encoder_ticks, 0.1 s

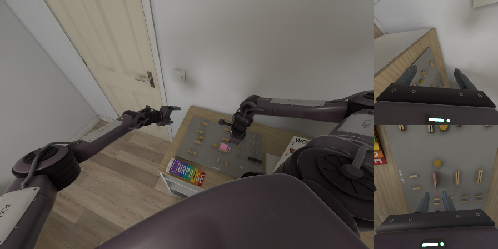R joints 83 87 -111 109 -63 -10 66, 341 -425 120, 0 0 -100, 70 -72 0, 32. L joints 72 2 -102 51 -16 16 -26, 622 -197 184, 23 -80 -55, 5 -56 83, 96. Torso joints 898. Base. Head -26 52. Camera 124 -37 753, 56 -27 -79, -44 -90 0
2988,3034,780,3290,1335,1938,2800,32,2866,2072,887,2625,1862,2235,1755,96,898,0,0,2048,1754,2634

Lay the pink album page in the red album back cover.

2966,3016,770,3269,1367,1937,2799,32,2866,2072,887,2624,1862,2235,1755,96,898,0,0,2048,1755,2634
